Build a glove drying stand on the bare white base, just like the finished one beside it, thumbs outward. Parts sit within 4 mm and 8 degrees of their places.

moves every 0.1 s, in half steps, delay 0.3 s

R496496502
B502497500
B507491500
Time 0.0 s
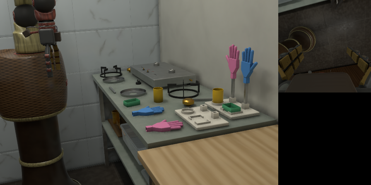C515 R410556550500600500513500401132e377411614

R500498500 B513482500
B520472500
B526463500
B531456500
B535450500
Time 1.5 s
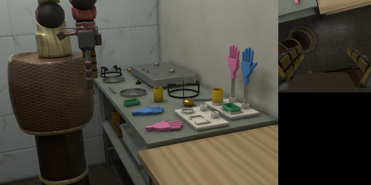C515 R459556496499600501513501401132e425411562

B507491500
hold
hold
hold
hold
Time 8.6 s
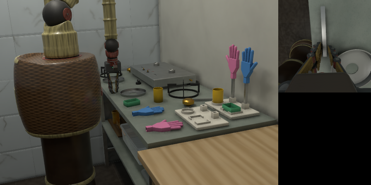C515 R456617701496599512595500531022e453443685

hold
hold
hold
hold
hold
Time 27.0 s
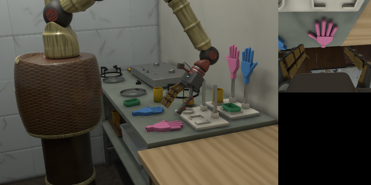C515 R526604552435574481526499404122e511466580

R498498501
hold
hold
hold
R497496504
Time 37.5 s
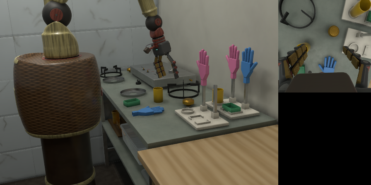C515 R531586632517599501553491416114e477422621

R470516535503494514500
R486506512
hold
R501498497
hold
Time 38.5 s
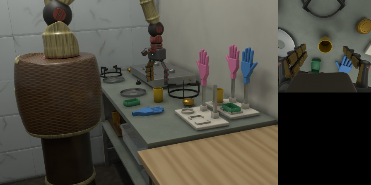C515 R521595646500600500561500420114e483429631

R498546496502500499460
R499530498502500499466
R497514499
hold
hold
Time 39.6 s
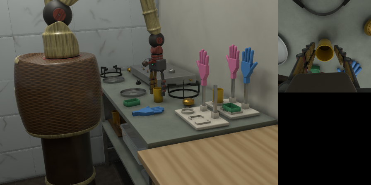C515 R521608645500600501561501420062e489439633

R498494496
hold
hold
hold
R497498499500500500485
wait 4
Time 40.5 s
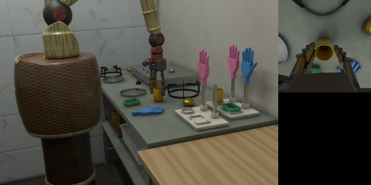C515 R521607645499600501561501420062e489439633

hold
hold
R499492498
R498476496
R502458490500502500500
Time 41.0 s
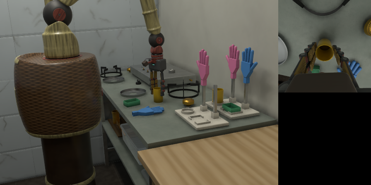C515 R521607645500600501561501420051e489439633

R518444455499510503500
R539438416500520504500
R554440388499524503500
R559444380498524501500
R555456377497524499500
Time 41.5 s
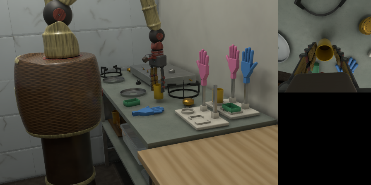C515 R523599640499600500557501418051e487431625

R554468375497524499500
R551494372499524498500
R552518374498524496500
R552536383496518497500
R552540401496512497500
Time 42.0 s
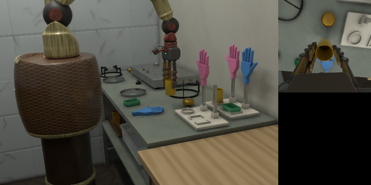C515 R538588609498600501538502408051e488428604

R542530430496506497500
R528518457
R514506482
hold
hold
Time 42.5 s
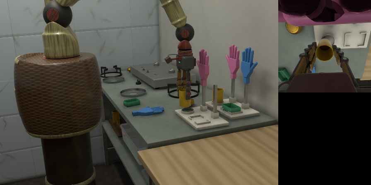C515 R550597585499600501527501404051e495438591

hold
hold
hold
hold
R496498502
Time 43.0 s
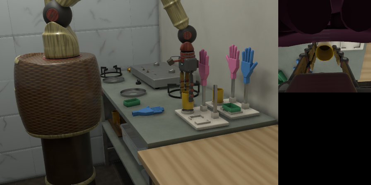C515 R551597584500600500527500404051e496438591

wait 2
R498496501
hold
R499500503
R499510503
R497516504
R499516503
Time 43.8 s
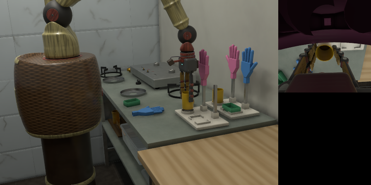C515 R551598584500600500527500404051e496439591

R499512503
R498512501
R497508499
R497502499
hold
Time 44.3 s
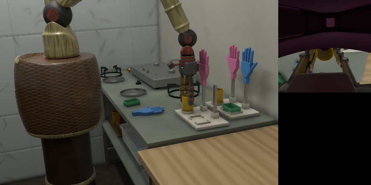C515 R551602584500600500527500404051e498442591

R498498501
hold
R498498501500500500521
hold
hold
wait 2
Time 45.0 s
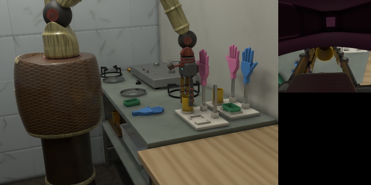C515 R551603584500600500527500404051e498442591

hold
R497488499
R497472499
R495448503499500498500
R489428505499500494500
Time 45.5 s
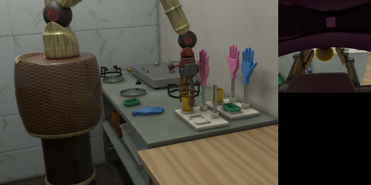C515 R551603584500600500527500404072e498442591

R467426523
R433442553497498499500
R407474577497494504500
R397502589500494504500
R395522590501494506500
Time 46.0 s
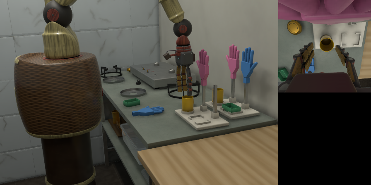C515 R545588589503600499527498404072e488428595

R395530585501494506500
R394532583502494504500
R390532581504492503500
R390532579504490503500
R389532577503490501500
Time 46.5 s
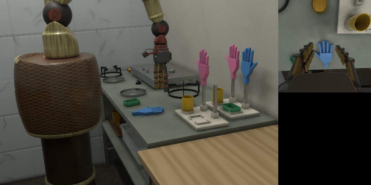C515 R519593612500600498532498405072e482425610

R395534572502488499500
R402536564502486499500
R421532548502488499500
R448524530
R473516513500496500500
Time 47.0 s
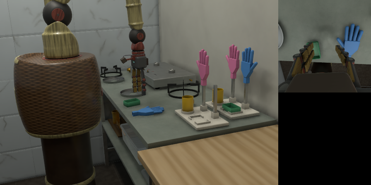C515 R492602631500600499542500409072e478429627

R488508504500498500500
hold
hold
hold
hold
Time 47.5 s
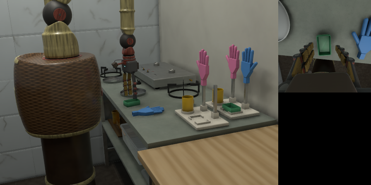C515 R485606636500600500545500411072e478432633

hold
R498496496
hold
Re523500506
hold
hold
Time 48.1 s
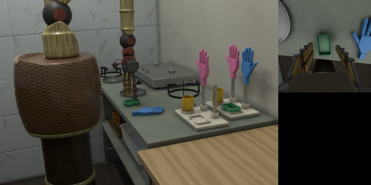C515 R485606636500600500545500411072e478432633

R500506500500500500490
R497514499500498500500
R497528499
R498536501500498500500
R500530500
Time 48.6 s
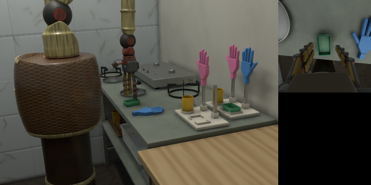C515 R485607636500600500545500411072e481433635

R499518498
R499506498
hold
hold
hold
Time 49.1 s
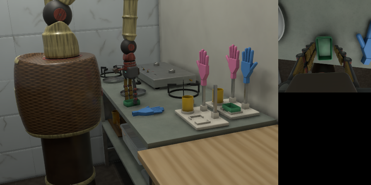C515 R485614636500600500546500411062e485440637

R498498496500500500485
hold
hold
hold
hold
